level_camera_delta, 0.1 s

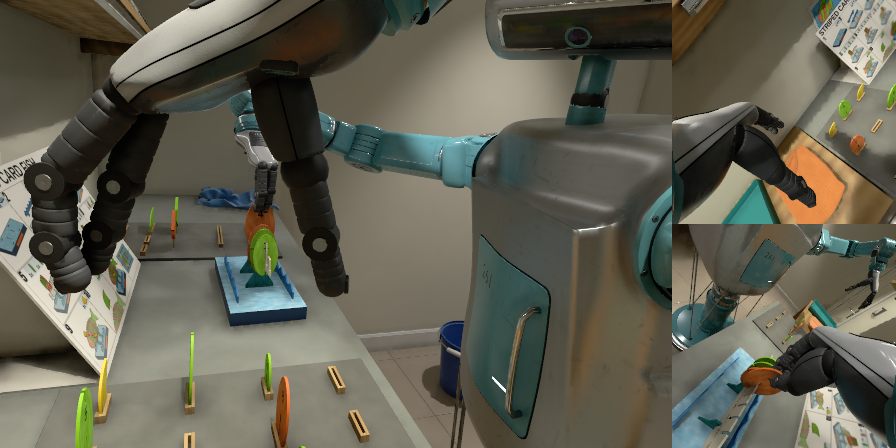R -126 201 789, -3 100 -4, 39 -3 -92, 0, tips 15 38 125, 24 53 126, 7 52 126. L -53 81 192, 0 100 0, 100 0 4, 96, tips 15 12 123, 21 -106 124, 4 -106 125. Base. Camera 399, 3 28 96, 100 -9 0

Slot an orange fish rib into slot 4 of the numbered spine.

R498503498501500497500t500505499i500498500m500497499 L500500500 B500500500
